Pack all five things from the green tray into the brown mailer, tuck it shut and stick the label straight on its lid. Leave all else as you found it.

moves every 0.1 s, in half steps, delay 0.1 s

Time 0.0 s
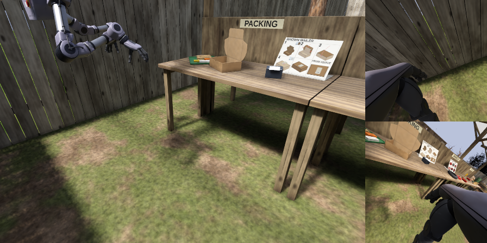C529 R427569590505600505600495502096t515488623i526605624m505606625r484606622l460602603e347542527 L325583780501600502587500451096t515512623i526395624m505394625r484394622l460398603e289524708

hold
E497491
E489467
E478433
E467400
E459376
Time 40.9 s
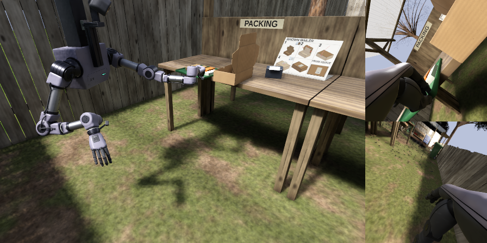C529 R393671465507600498551495414096t515488623i526605624m505606625r484606622l460602603e299644503 L537615644506577564446556437002t514463624i521447626m505445624r488457556l472460550e441596616

Lt501510500i501488499m500489500r500502505l500501504
Lt501511501i501488500m500490501r500503506l501502506
Lt500506501m500494501r500502507l501502506
Lt500501501r500501505l500501504
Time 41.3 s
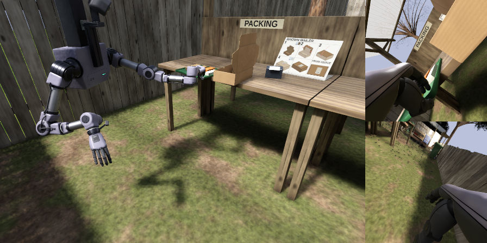C529 R393671465507600498551495414096t515488623i526605624m505606625r484606622l460602603e299644503 L537615644506577564446556437024t515474624i522435625m505434625r489460562l473462556e441596616

Lt500499500r500500504l500500503
L500484500l500500502
L500458500
L503434511500504506500
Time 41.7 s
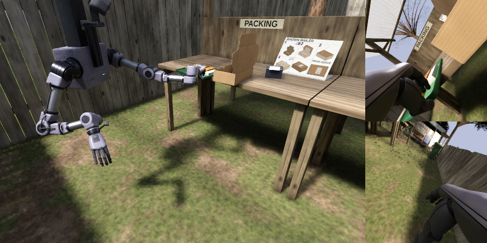C529 R393671465507600498551495414096t515488623i526605624m505606625r484606622l460602603e299644503 L537611644506577564446556437024t515473624i522434625m505434625r489460566l473462559e442596616

L506424529500510515500
L510430557501520523500
L511454581501532530500
L510476597503540532500
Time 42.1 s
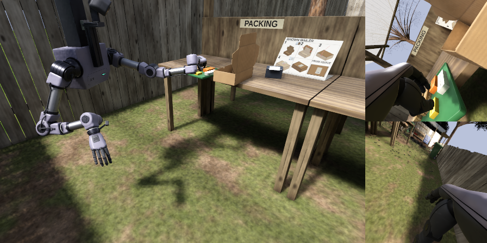C529 R394671464507600498551495414096t515488623i526605624m505606625r484606622l460602603e299644503 L539598655503577563429546447024t515473624i522434625m505434625r489460566l473462559e443595623

L508486603504544528500
L507490607507548525500
L506492604509550517500
L503496599509552511500
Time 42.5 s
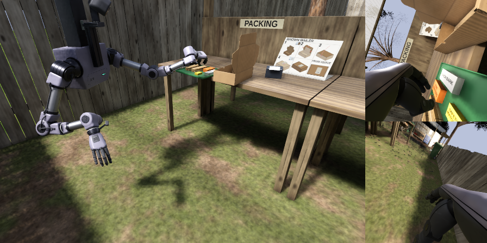C529 R394671465507600498551495414096t515488623i526605624m505606625r484606622l460602603e299644502 L541595678511575565409533477024t515473624i522434625m505434625r489460566l473462559e442603639

L498500594508554509500
L494504586508554507500
L492508579507552504500
L485514575505552504500
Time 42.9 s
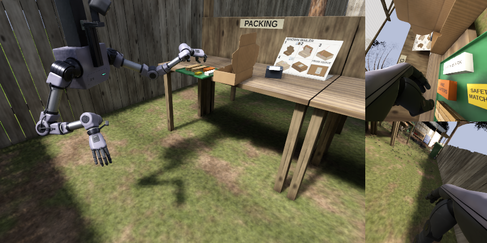C529 R393671465507600499551495414096t515488623i526605624m505606625r484606622l460602603e299644502 L542595696532572561405529516024t515473624i522434625m505434625r489460566l473462559e436609662

L476520572505554506500
L464524570504554507500
L451526571503554511500
L438522573504552514500
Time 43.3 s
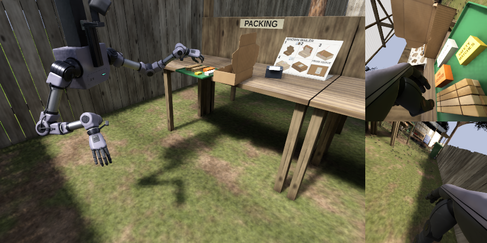C529 R394671464507600499551495414096t515488623i526605624m505606625r484606622l460602603e299644502 L535600711550572548418522553024t515473624i522434625m505434625r489460566l473462559e422606690

L428510572506550514500
L429498560507544511500
L448490539506532506500
L471492520503520505500
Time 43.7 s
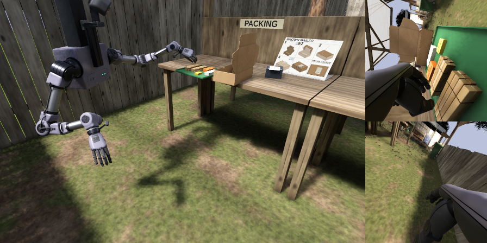C529 R393671465507600499551495414096t515488623i526605624m505606625r484606622l460602603e299644502 L522600723558573536437512577024t515473624i522434625m505434625r489460566l473462559e405591711

L489498507
L498500501499502502500
hold
hold
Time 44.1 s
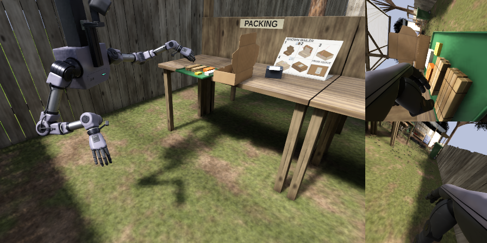C529 R394671464507600498551495414096t515488623i526605624m505606625r484606622l460602603e299644503 L521599723559573534440511579024t515473624i522434625m505434625r489460566l473462559e404589712

L499506502t500504500i500496500m500497500
L502510501t500507500i501493500m500493500
L502512501t500510500i501490500m500490500
L502512501t500511500i501490500m500489500
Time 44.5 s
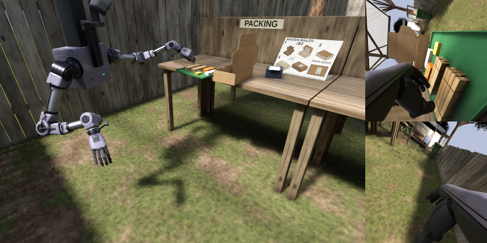C529 R394671465507600498551495414096t515488623i526605624m505606625r484606622l460602603e299644503 L521601724559573534440511579037t515479624i523427625m505427625r489460566l473462559e404589712

L503514503t500511500i501489500m500489500
L503514503t500511500i501489500m500490500
L504514501t500509500i501491500m500491500
L502514501t500506500
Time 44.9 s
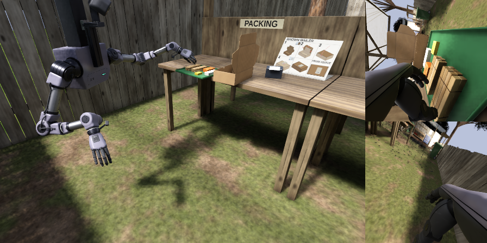C529 R394671465507600498551495414096t515488623i526605624m505606625r484606622l460602603e299644503 L522604724559574534440511579065t515493624i524413625m505413625r489460566l473462559e405591711

L501514502
L503514503
L504514501
L504514501
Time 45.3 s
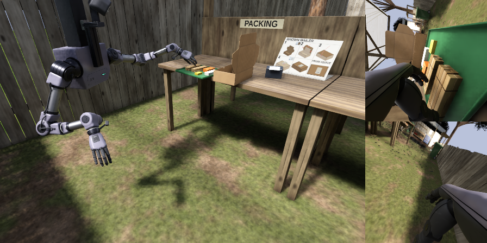C529 R393671465507600498551495414096t515488623i526605624m505606625r484606622l460602603e299644503 L523607724559573534440511579070t515495624i524411625m505411625r489460566l473462559e405592711

L501514502
L501514502
L503514503
L504514501
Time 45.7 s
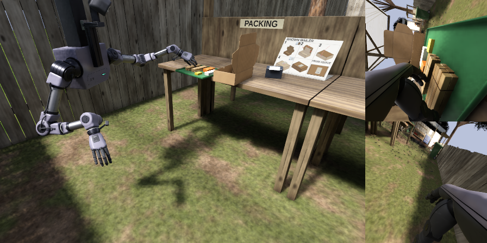C529 R393671465507600498551495414096t515488623i526605624m505606625r484606622l460602603e299644503 L523610725559574534440511579070t515495624i524411625m505411625r489460566l473462559e405594710

L504512501
L501514502
L501514502
L502512501
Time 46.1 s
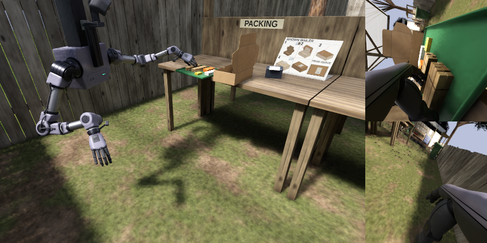C529 R393671465507600498551495414096t515488623i526605624m505606625r484606622l460602603e299644503 L524613725559574534440511579070t515495624i524411625m505411625r489460566l473462559e406595709

L502510501
L502506501
hold
hold
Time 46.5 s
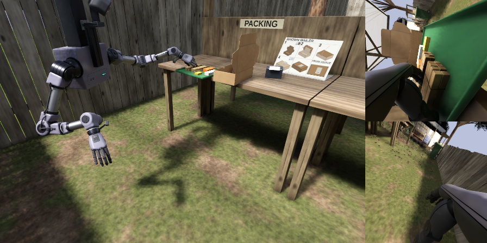C529 R393671465507600498551495414096t515488623i526605624m505606625r484606622l460602603e299644503 L524614725559573534440511579070t515495624i524411625m505411625r489460566l473462559e406596709

hold
Lt500496500i500503500m500503500
Lt500495500i500505500m500505500
Lt500495500m500505500
Lt500496500i500505500m500505500
Lt500496500i500505500m500505500
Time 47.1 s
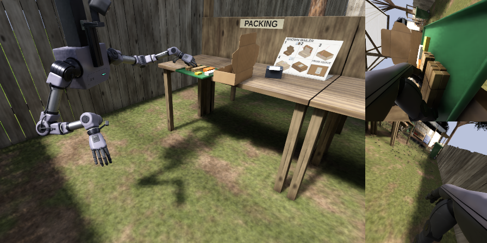C529 R393671465507600498551495414096t515488623i526605624m505606625r484606622l460602603e299644503 L524614725559574534440511579059t515490624i524417625m505416625r489460566l473462559e406596709

Lt500496500i500505500m500505500
Lt500496500i500505500m500505500
Lt500501500i500505500m500505500
Lt500496500i500502500m500502500
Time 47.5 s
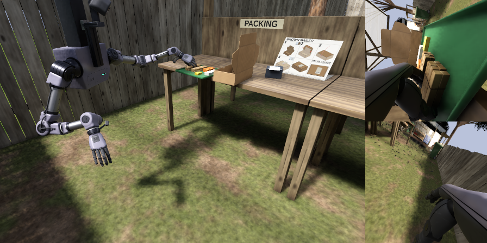C529 R394671465507600498551495414096t515488623i526605624m505606625r484606622l460602603e299644503 L524614725559573534440511579052t515489625i523422626m505422626r489460566l473462559e406596709

Lt501486499i500504500m500504499r500500498l500500498
Lt502478497i500507499m500507498r500500497
Lt502479497i499508499m500508498r500500497l500500497
L500488500t502478496i499512498m500511497r500500497
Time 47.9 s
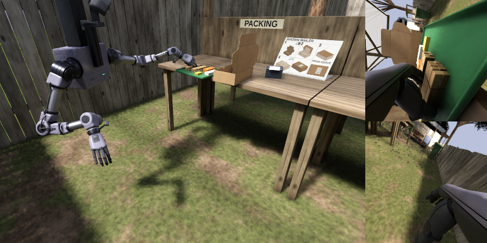C529 R393671465507600498551495414096t515488623i526605624m505606625r484606622l460602603e299644503 L524614725559574534440511579050t515486624i523421626m505421626r489460563l473462557e406596709

L500464500m500512497r500500497l500500498
L513442498499498498500r500500497l500500498
L538434493495494496500r500499497l500500498
L563446471491494495500
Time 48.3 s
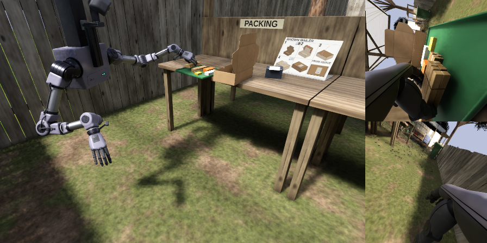C529 R393671465507600498551495414096t515488623i526605624m505606625r484606622l460602603e299644503 L527604725559573534438513578049t515486624i523422625m505422625r489460559l473462554e413595705

L578470442491498495500t501478496r500499498l500499498
L580484422494502498500
L571484413498504501500r500499498l500499498
L562478406499508502500
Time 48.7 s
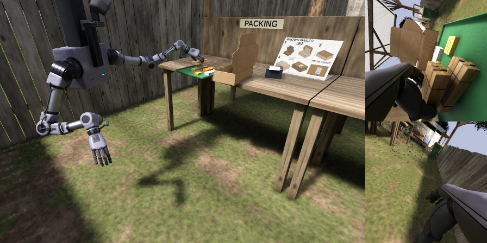C529 R393671464507600498551495414096t515488623i526605624m505606625r484606622l460602603e299644503 L543599710560574529439518577049t515486624i523422625m505422625r488458557l473461552e432593685

L557470402502510501500
L549460400504510501500r500499499l500499499
L543454402504512501500
L533448406504512501500
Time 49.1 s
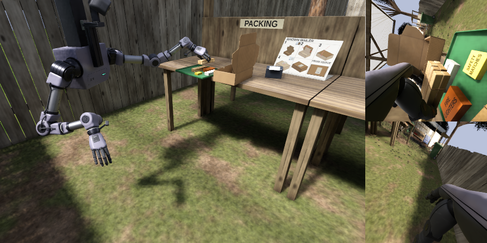C529 R393671464507600498551495414096t515488623i526605624m505606625r484606622l460602603e299644503 L554591688562574526446516582049t515486624i523422625m505422625r488457555l472460551e442584669

L526442408506512500500
L521444419508512500500
L514458440506508502500
L507472462504506501500
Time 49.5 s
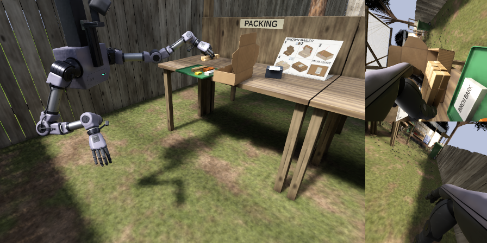C529 R394671464507600498551495414096t515488623i526605624m505606625r484606622l460602603e299644503 L558580671563574524452512587049t515486624i523422625m505422625r488457555l472460551e447573657

L502488486
hold
hold
hold
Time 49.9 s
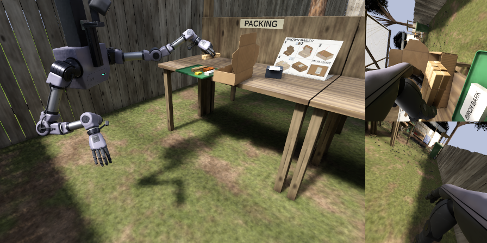C529 R393671465507600498551495414096t515488623i526605624m505606625r484606622l460602603e299644503 L558579669563574524454511588049t515486624i523422625m505422625r488457555l472460551e447571656

hold
hold
L500500500
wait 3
B502499501
B507495503
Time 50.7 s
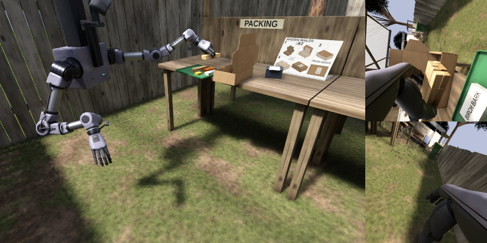C529 R394671465507600498551495414096t515488623i526605624m505606625r484606622l460602603e300644502 L558579669563574524453511588049t515486624i523422625m505422625r488457555l472460551e447571656

L502498499 B515489506
B524482510
B531477513
B537473515
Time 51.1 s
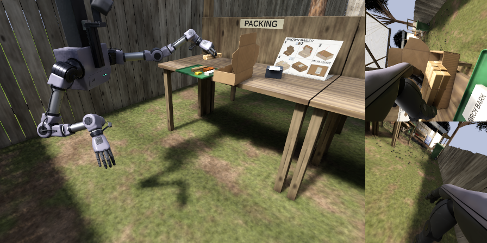C529 R404671457507600498553495416096t515488623i526605624m505606625r484606622l460602603e309644492 L563579666563574526451511587049t515486624i523422625m505422625r488457555l472460551e452571650

B543469517
B549465520
B553462522
B554461523
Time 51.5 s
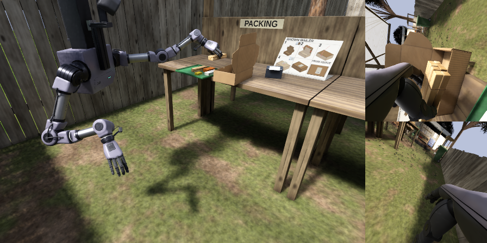C529 R427671441507600499558495419096t515488623i526605624m505606625r484606622l460602603e330644472 L573579659561574529446511584049t515486624i523422625m505422625r488457555l472460551e464571637

B556460524
B556460523
B555461522
B554461522
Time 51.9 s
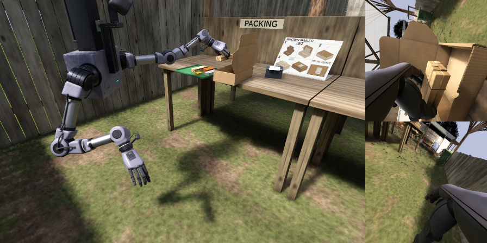C529 R455671425507600499564495423096t515488623i526605624m505606625r484606622l460602603e356644448 L586579652559574534441511580049t515486624i523422625m505422625r488457555l472460551e479571622

B550464521
B546467520
B540471517
B533476514
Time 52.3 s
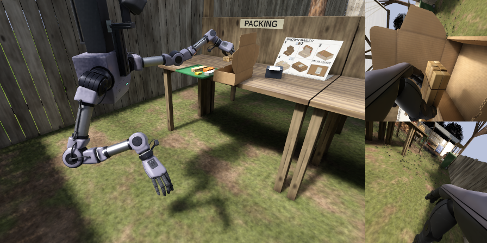C529 R481670412507600500568495427096t515488623i526605624m505606625r484606622l460602603e380644430 L598579647557574537436511576049t515486624i523422625m505422625r488457555l472460551e492571611

B527481511
B520485508
B511491505
Lt503478496
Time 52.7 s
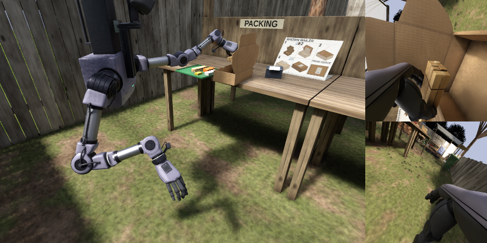C529 R492670407507600500570495429096t515488623i526605624m505606625r484606622l460602603e391644422 L603578645556573538434511574049t515486624i523422625m505422625r488457555l472460551e498571606

hold
hold
hold
hold
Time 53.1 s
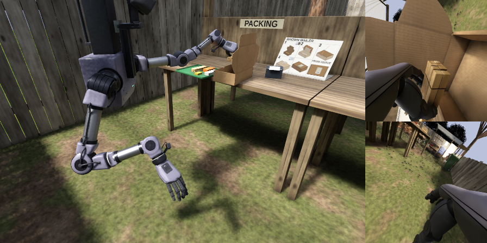C529 R491671408507600500570495429096t515488623i526605624m505606625r484606622l460602603e390644422 L602579645556574539434511574049t516486624i523422625m505422625r488457555l472460551e498571606

hold
hold
L509514489
L520528475t500478496
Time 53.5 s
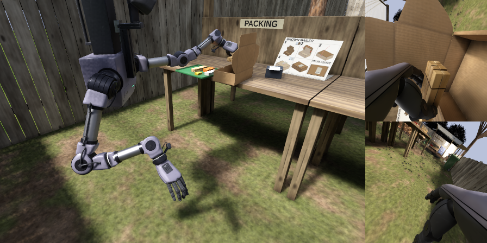C529 R491671408507600500570495429096t515488623i526605624m505606625r484606622l460602603e391644422 L603580645556573539434511574049t516486624i523422625m505422625r488457555l472460551e498572606

L523538465
L523542465
L521556473500502500500
L515564483
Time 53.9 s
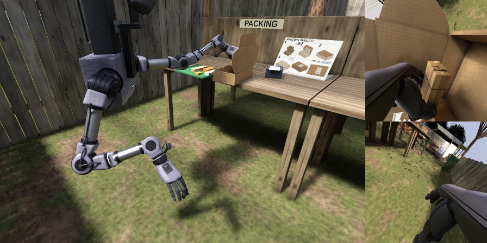C529 R491671407507600500570495429096t515488623i526605624m505606625r484606622l460602603e391644422 L608590637556574538434511575049t515486624i523422625m505422625r488457555l472460551e499577602

L505574491
L502578497
L500578500
L500568500
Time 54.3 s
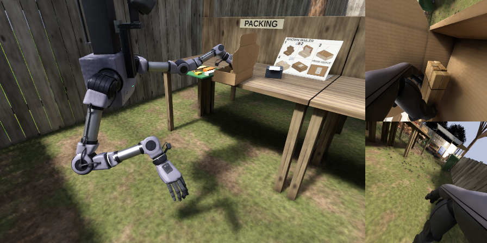C529 R491671407507600500570495429096t515488623i526605624m505606625r484606622l460602603e391644422 L609606636556574538435511575049t515486624i523422625m505422625r488457555l472460551e498587602

L499554502
L500538500
L500520500
hold
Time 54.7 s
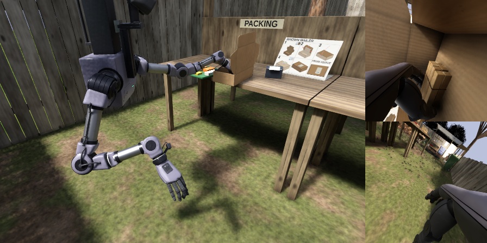C529 R491671407507600500570495429096t515488623i526605624m505606625r484606622l460602603e391644422 L609614636556574538435511575049t514486624i523422625m505422625r488457555l472460551e497591602

hold
hold
L498502499500500500500t503478497m500510498
hold
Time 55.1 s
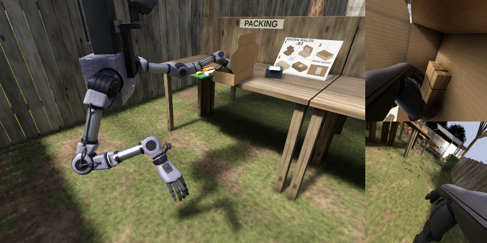C529 R491671407507600500570495429096t515488623i526605624m505606625r484606622l460602603e391644422 L609614636555575538434510575049t514486624i523422625m505422625r488457555l472460551e497590602

hold
hold
L500500500500500500500
hold
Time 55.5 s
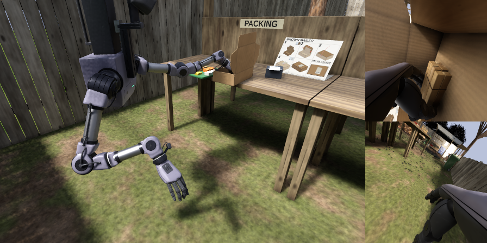C529 R491671407507600500570495429096t515488623i526605624m505606625r484606622l460602603e391644422 L608614636554575538434510575049t515486625i523422625m505422625r488457555l472460551e497589602

hold
hold
hold
L500500500t501489499i500505500m500505499
Lt499500500i500501500m500501500
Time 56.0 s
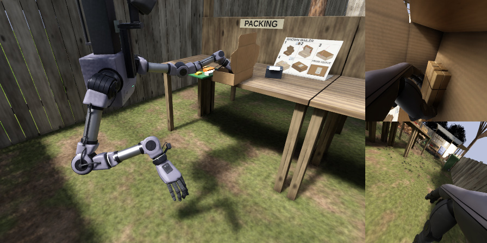C529 R491671407507600500570495429096t515488623i526605624m505606625r484606622l460602603e391644422 L608614636554575538434510575049t515486625i523422625m505422625r488457555l472460551e497589602

Lt500501500i500499500m500499500
hold
Lt500499500i500499500m500499500
Lt500501500i500499500m500499500
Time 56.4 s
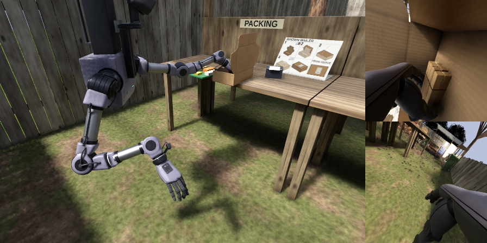C529 R491671407507600500570495429096t515488623i526605624m505606625r484606622l460602603e391644422 L608614636554575538434510575053t515489625i523421626m505421625r488457555l472460551e497589602

Lt500504500i500496500m500495500
hold
Lt500502500m500495500
hold
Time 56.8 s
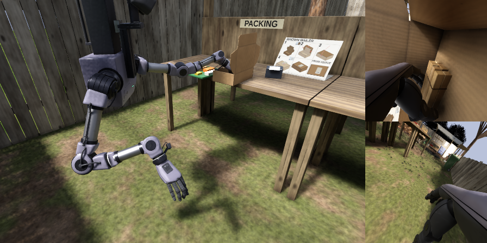C529 R491671407507600500570495429096t515488623i526605624m505606625r484606622l460602603e391644422 L608614636554575538434510575060t515492625i524417626m505417626r488457555l472460551e497589602

L501486498500500496500
L503462499501500494500
L502440501
L502420501
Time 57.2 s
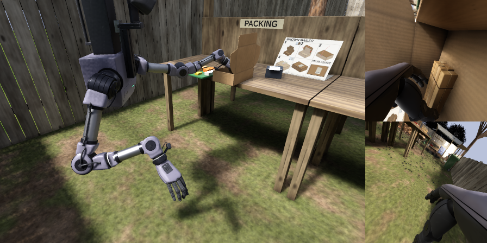C529 R491671407507600500570495429096t515488623i526605624m505606625r484606622l460602603e391644422 L609607636556573538435511575061t515492625i524417626m505415626r488457555l472460551e497588602

L499414506
L489414514499498502500m500501500
L470434538494496506500t500499500r500501503l500501502
L444464571491496511500t500498500r500501505l500501504
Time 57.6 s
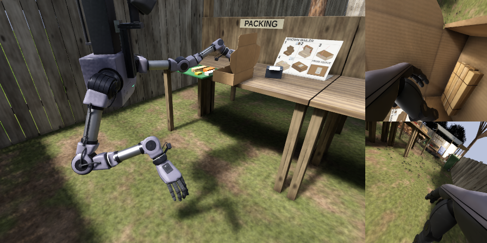C529 R491671407507600500570495429096t515488623i526605624m505606625r484606622l460602603e391644422 L606590640555575538434511574061t515492625i524417626m505415626r488457556l472460551e498578604

L422486591490498513500m500501500r500501505l500501504
L413496595491500511500r500501506l500501505
L409502590492504509500r500501505l500501504
L405504585493508508500r500501504l500501504
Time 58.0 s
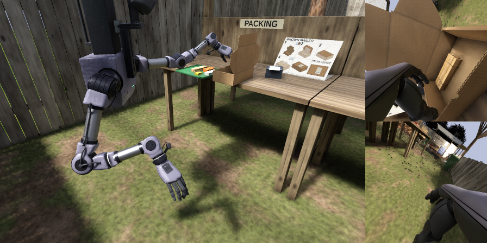C529 R491671407507600500570495429096t515488623i526605624m505606625r484606622l460602603e391644422 L588588660548581533433511573059t515491625i524417626m505416626r489459564l473462557e491577617

L401508580494512506500
L399510575496516502500
L395516575498518499500
L395522570501520498500
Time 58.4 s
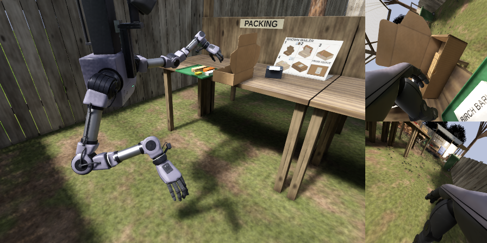C529 R491671407507600500570495429096t515488623i526605624m505606625r484606622l460602603e391644422 L567590676550583525441511580059t515490625i524417626m505416626r489460565l473463559e478580633

L395526570503516499500
L400528571501510498500
L402528574501502498500
L405528574502496501500
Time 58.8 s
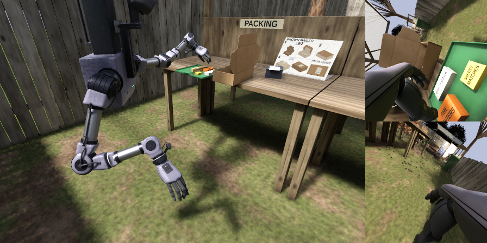C529 R491671407507600500570495429096t515488623i526605624m505606625r484606622l460602603e391644422 L546596692553582523447511584059t515490625i524417626m505416626r489460565l473463559e461581644

L416522566502494504500
L436512553501492503500
L460506532501494503500
L483502513
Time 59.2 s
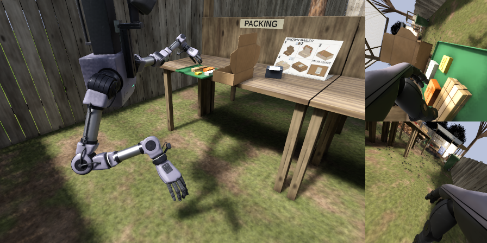C529 R491671407507600500570495429096t515488623i526605624m505606625r484606622l460602603e391644422 L531599704551582526443509582059t515490625i524417626m505416626r489460565l473463559e451579649

L496502502
hold
hold
L502514501t500504500i500496500m500496500
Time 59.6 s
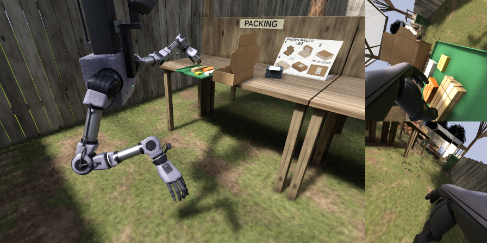C529 R491671407507600500570495429096t515488623i526605624m505606625r484606622l460602603e391644422 L531599704550582526443508582059t515490625i524417626m505416626r489460565l473463559e451579649

L505528503t500505500i501494500m500494500
L505536503500498500500
L507538504
L504540505
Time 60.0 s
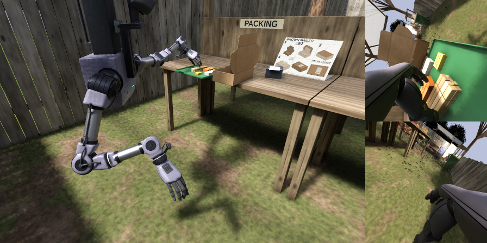C529 R491671407507600500570495429096t515488623i526605624m505606625r484606622l460602603e391644422 L532606705550582527442508581069t515495625i524411626m505411626r489460565l473463559e451581649

L507538504
L505534503
L505528503
L503516502
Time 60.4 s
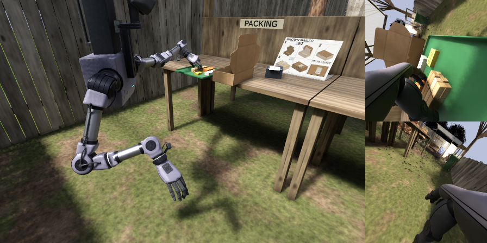C529 R491671407507600500570495429096t515488623i526605624m505606625r484606622l460602603e391644422 L533614706550582527442508581070t515495625i524411626m505411626r489460565l473463559e454582648

L503504499
hold
hold
hold
